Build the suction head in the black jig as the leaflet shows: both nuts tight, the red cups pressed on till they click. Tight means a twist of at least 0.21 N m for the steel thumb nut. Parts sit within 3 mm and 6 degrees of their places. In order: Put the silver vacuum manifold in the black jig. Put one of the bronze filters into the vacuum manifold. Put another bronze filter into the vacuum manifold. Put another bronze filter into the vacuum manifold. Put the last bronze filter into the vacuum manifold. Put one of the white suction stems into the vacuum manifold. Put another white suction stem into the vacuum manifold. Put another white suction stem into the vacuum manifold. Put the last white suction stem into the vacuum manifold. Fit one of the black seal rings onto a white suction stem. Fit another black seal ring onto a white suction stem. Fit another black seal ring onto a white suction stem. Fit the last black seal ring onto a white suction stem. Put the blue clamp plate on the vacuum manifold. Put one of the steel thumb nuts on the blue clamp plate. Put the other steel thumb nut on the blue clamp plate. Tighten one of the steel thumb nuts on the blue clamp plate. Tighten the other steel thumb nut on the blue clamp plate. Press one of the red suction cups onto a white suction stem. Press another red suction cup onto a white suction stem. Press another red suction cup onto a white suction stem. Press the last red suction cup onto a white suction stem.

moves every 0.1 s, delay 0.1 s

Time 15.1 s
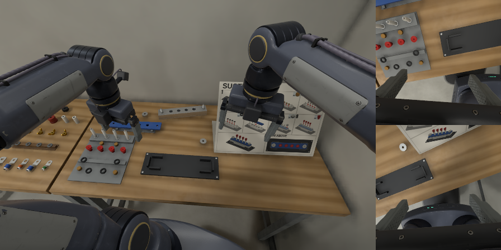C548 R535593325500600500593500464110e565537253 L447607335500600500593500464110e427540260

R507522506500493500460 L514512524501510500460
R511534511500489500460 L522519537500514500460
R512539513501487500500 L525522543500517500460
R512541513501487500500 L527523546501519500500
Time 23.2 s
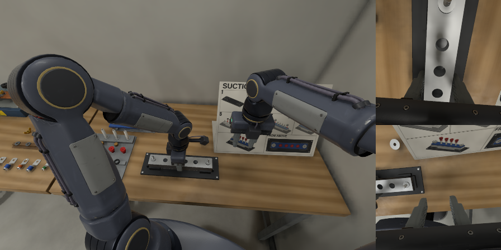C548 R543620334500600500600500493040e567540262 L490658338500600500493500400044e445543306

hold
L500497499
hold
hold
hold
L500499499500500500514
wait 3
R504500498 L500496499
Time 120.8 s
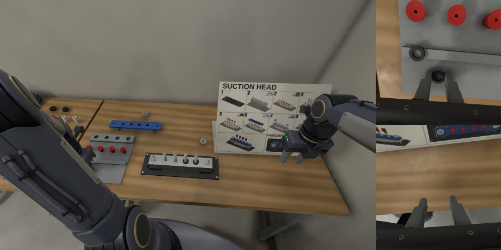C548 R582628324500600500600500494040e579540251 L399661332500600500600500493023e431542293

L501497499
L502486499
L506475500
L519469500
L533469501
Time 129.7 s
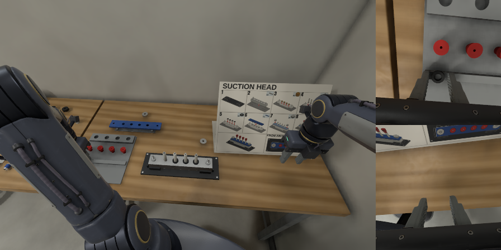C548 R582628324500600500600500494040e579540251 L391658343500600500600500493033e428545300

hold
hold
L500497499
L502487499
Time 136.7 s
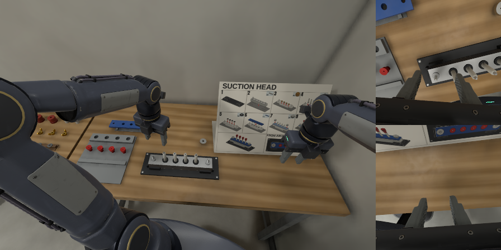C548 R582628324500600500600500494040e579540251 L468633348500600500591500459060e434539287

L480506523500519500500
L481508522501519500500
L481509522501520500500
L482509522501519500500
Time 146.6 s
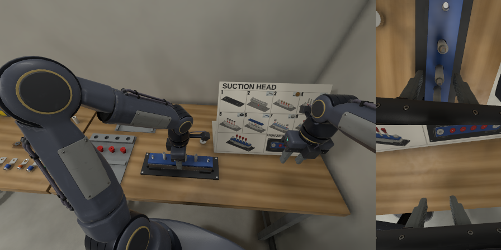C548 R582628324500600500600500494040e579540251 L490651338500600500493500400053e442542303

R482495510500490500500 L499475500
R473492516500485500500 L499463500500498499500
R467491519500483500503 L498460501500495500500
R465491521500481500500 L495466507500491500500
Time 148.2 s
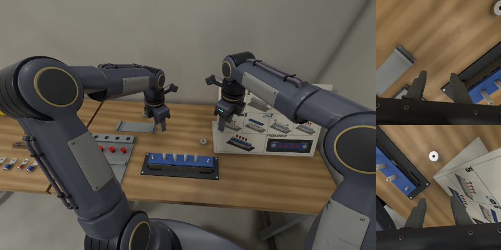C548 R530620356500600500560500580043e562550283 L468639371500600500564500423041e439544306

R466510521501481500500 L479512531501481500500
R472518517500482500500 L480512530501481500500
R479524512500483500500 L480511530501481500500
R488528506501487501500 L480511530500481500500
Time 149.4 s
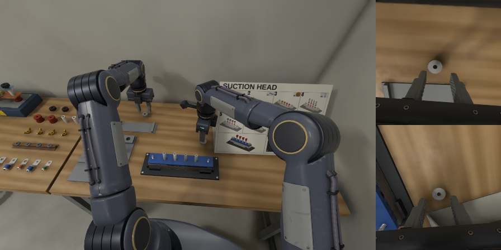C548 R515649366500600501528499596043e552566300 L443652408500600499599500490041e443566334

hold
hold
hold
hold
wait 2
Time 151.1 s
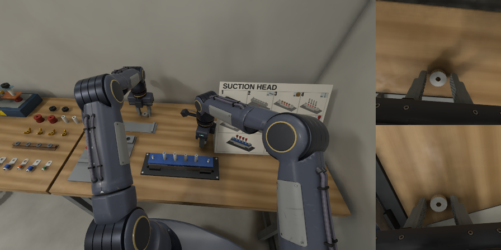C548 R515660366500600500528500596043e551571303 L442660410500600500600500492041e443571337

hold
R500499499 L501499498
R500499499500500501460 L501499499500499500460
R500499499500500501460 L501499499500499500460
R501499499500500500460 L501499499500500500460
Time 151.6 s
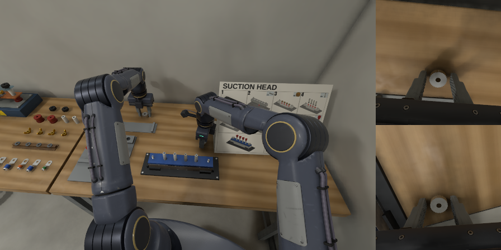C548 R515661366500600500528500596043e551571303 L442661410500600500600500493041e443571337

hold
R500499499500500500460 L500498499500500500465
hold
hold
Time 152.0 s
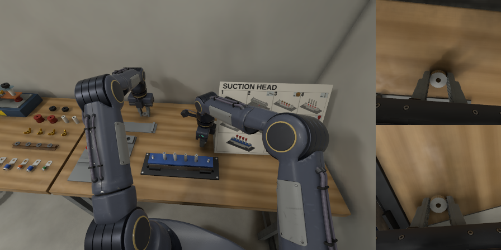C548 R515661366500600500528500596029e551571303 L442661410500600500600500493029e443571337

hold
R501492499 L501492498
R501479499 L501480496501499500500
R500463498501500500500 L504470488501495500500
R500452498 L508468474500491500500
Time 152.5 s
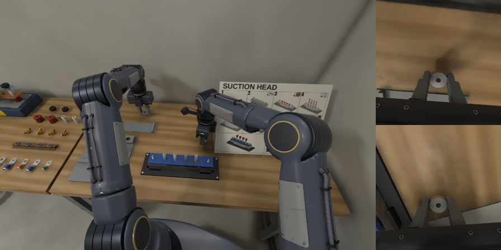C548 R515655366500600500528500596029e552570302 L443656409500600501600500494028e443569336

R501453497500501500500 L512470462499488500500
R501462496500503500500 L513474455499486500500
R501474490500507500500 L515477452500486500500
R502484482500511500500 L515479449500486500500
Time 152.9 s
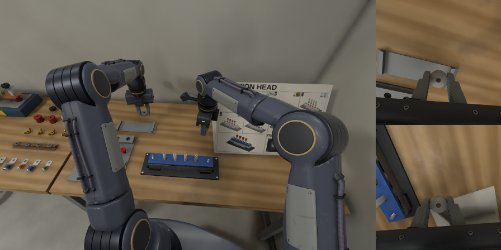C548 R515638365500600501531499595029e552563298 L447645394500600500599500512028e443556324

R504492473500514500500 L516481448499486500500
R504496468500517500500 L516483449499486500500
R503498465500519500500 L516484448499485500500
R503500464500519500500 L516486447499485500500
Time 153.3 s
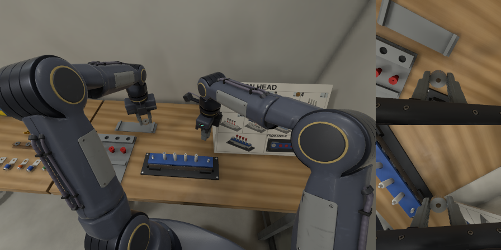C548 R516635354500600501550499586029e554555290 L454637373500600501595500532028e441544306

R503502464499519500500 L516488446499486500500
R503504464499519500500 L517490446500486500500
R504506469500517500500 L516494449500486500500
R503508476500513500500 L515500453499487500500
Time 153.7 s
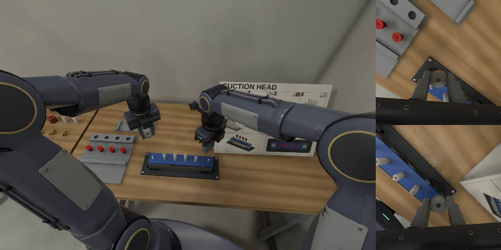C548 R517637340500600500572500570029e556548281 L460633352500600501586500551028e436539288

R502511485500508500500 L511508464499490500500
R501516493500504500500 L507516479500494500500
R500514498 L503521491500497500500
R501508499 L501522497
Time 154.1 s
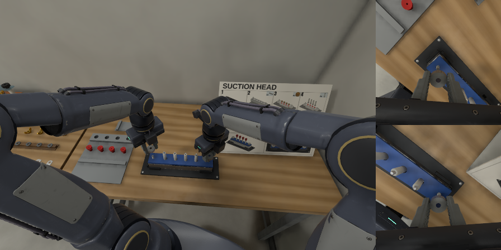C548 R518642336500600500579499562029e556546278 L464638340500600500579500561028e432539280

L500516499
hold
hold
hold
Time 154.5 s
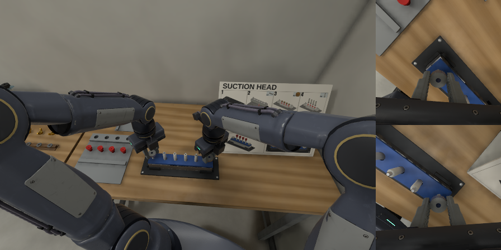C548 R518643335500600500579499562029e556546278 L464643340500600500579500561028e434539284

R499501500 L501503498
R499503500 L501506499
R499505500 L500508499
R500505499 L500507499
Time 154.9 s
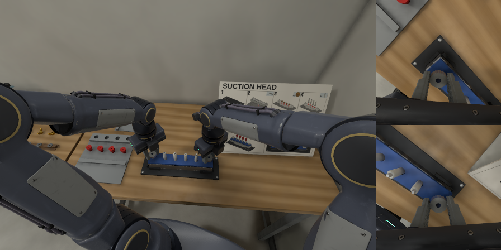C548 R517644336500600500579499562029e556547279 L464644340500600500579500561029e434539284

R500507499
R500509499
L499506500
hold
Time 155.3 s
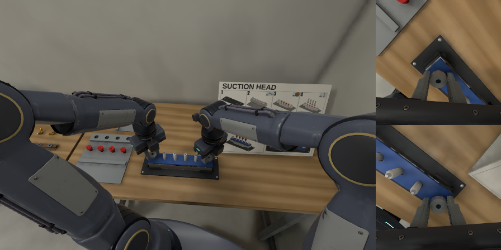C548 R517645336500600501579499562030e555547280 L464645340500600501579500561028e434539286

R500504499499500501500
hold
L499505500
L499504500
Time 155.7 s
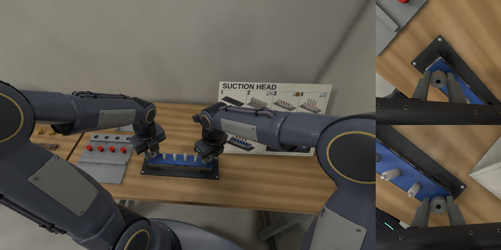C548 R517647336500600501579500562029e555548281 L464645340500600500579500561028e434539285

L499498500
L499493500
L499492500
hold
L501498498
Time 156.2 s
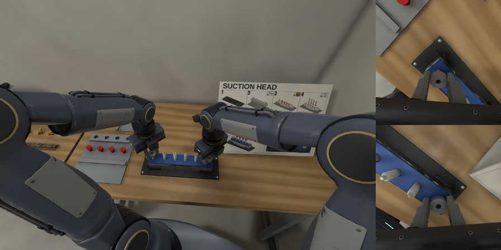C548 R517647336500600500579500562029e556548280 L464644340500600500579500561028e434539283

hold
hold
hold
L500499499
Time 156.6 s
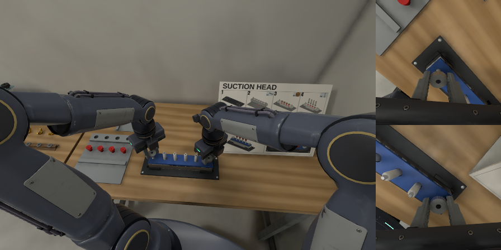C548 R517647336500600500579500562029e555547280 L464643339500600500579500561028e434539283

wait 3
L500499499
hold
hold
L501501498
L502502496
L502502496
hold
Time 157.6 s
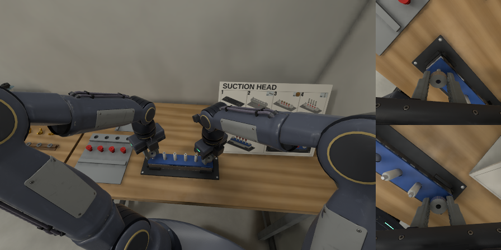C548 R517647336500600500579500562029e555547280 L464644339500600500579500561028e434539283

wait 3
L500501499
L500502499
L500502499
L501501499
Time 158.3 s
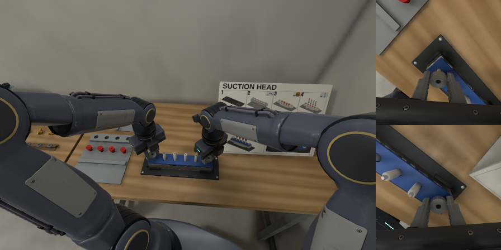C548 R517647336500600500579500562029e555547280 L464644339500600500579500561028e434539284

L501502499
L500502499
hold
hold
hold
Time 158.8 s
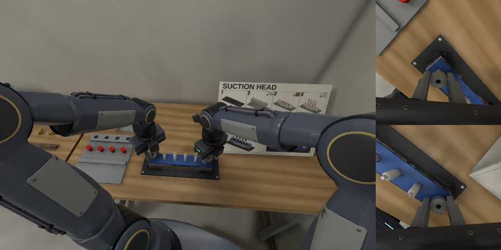C548 R517647336500600500579500562029e555547280 L464645339500600500579500561028e434539284

L501501499
L501501498
L500501498
L499501498
hold
L499502499
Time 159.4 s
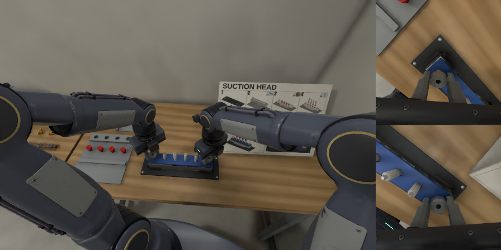C548 R517647336500600500579500562029e555548280 L464645339500600501579500561028e434539284

hold
L500501499
hold
L501502500
L502501499
L502501498
L501501497
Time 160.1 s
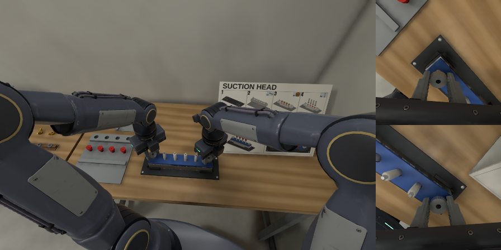C548 R517647336500600500579500562029e555548280 L464645339499600500579500561028e434539285

L501501496
L502501495
L501502495
L499502496
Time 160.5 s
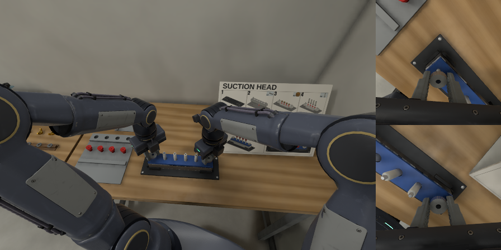C548 R517647336500600500579500562029e555547280 L465645339500600501579500561028e434539284

L498501496
L497502497
L496502498
L496502500
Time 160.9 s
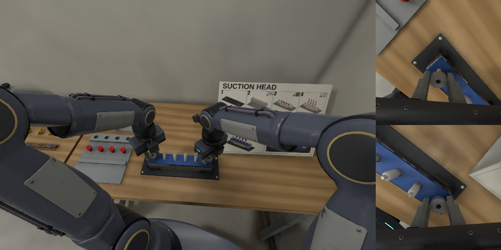C548 R517647336500600500579500562029e555547280 L464645338500600501579499561028e434539283

hold
L497502501
L498502502
L498502503
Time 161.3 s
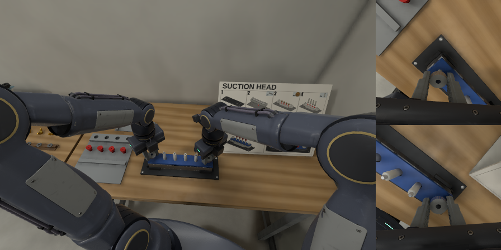C548 R517647336500600501579500562029e555548280 L463645339500600500579500561028e434539284

L499502502
L500500499
L500499498
L500500498500500500500
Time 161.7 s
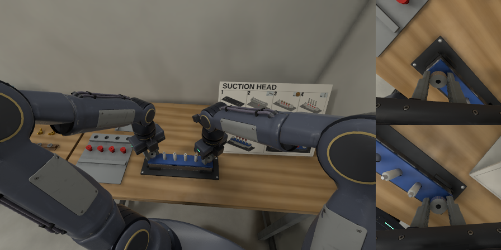C548 R517647336500600500579500562029e555547280 L464645339500600500579500561028e434539285

L500502498
L500502498
L500502498
L500502499
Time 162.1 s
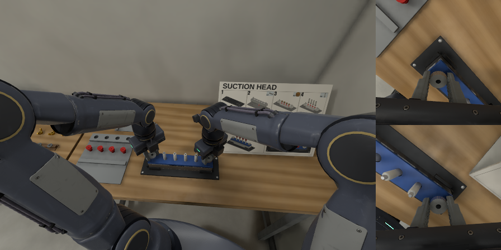C548 R517647336500600500579500562029e555547280 L464646339500600500579500561028e434539285

L500502499
L500502499
L500503499501500499500
hold
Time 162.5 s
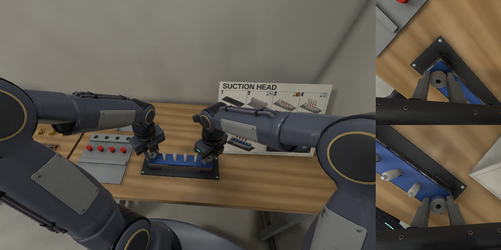C548 R517647336500600500579500562029e555547280 L464647340501600500579500561028e435539286

L501502498500500500500
L501501498499500500500
hold
L500499499500500500500
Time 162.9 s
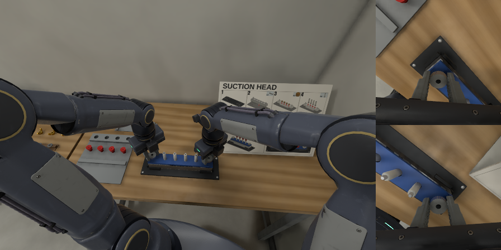C548 R517647336500600500579500562029e556547280 L464647340502600499579499561028e435539285

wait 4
L501499499501500500515
L501499499501500500511
hold
hold
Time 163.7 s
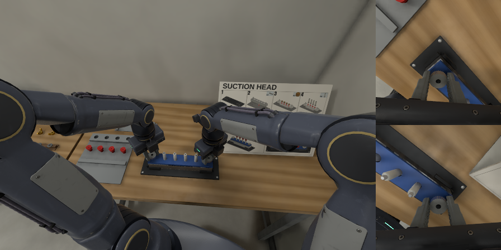C548 R517647336500600500579500562029e556547280 L464647340502600500579499561035e434539285

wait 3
L500499499
L500498499
hold
hold
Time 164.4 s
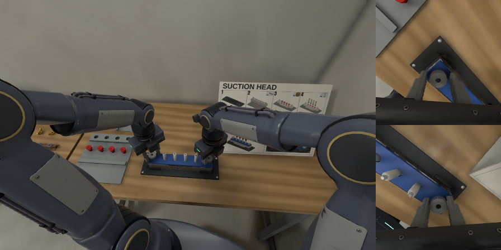C548 R517647336500600500579500562029e555547280 L464646340502600500579499561039e434539285

hold
L500499499500500500479
hold
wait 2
L501499498
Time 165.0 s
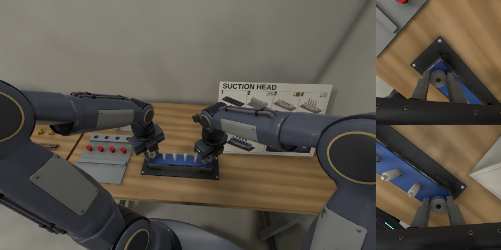C548 R517647336500600500579500562029e555547280 L464646340502600500579499561029e434539285

hold
R500499499500507500500 L501499498500510500500
R500499499500523500500 L501499498500531500500
R500499499500536500500 L501499498501549500500
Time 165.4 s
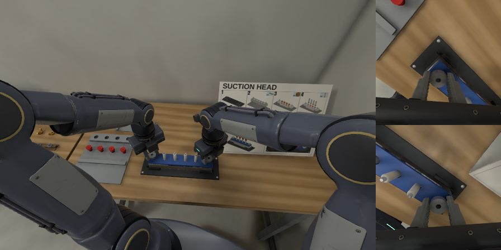C548 R517647336500600500583500556029e555547280 L464646340502600500585499553028e434539285

R500499499500541500500 L501499498501556500500
R500499499500542501500 L501499498501558500500
R500499499500542501500 L500499499501558500500
R500499498500541500500 L500499499501557500500
